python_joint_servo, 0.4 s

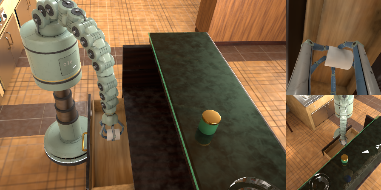R joints -2 35 3 15 6 5 -18, 461 -23 680, 0 0 -100, 99 14 0, 71, tips 0 -32 190, 33 -11 191, 32 43 190, -23 32 191, -29 -9 190. Torso joints 332. Camera 1088 -675 1885, -39 61 -69, 80 60 7
arm.servo_j([-0.032, 0.610, 0.055, 0.269, 0.109, 0.081, -0.317])
arm.gripper.move(0.071)
arm.move_thumb(0.000, -0.032, 0.190)
arm.move_index(0.033, -0.011, 0.191)
arm.move_middle(0.032, 0.043, 0.190)
arm.move_ring(-0.023, 0.032, 0.191)
arm.move_little(-0.029, -0.009, 0.190)
torso.move(0.332)

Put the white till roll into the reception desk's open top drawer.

arm.servo_j([-0.031, 0.604, 0.056, 0.276, 0.110, 0.076, -0.321])
arm.gripper.move(0.057)
arm.move_thumb(0.001, -0.006, 0.182)
arm.move_index(-0.025, 0.019, 0.156)
arm.move_middle(-0.007, -0.007, 0.169)
arm.move_ring(0.024, -0.015, 0.159)
arm.move_little(0.014, 0.015, 0.168)
torso.move(0.298)
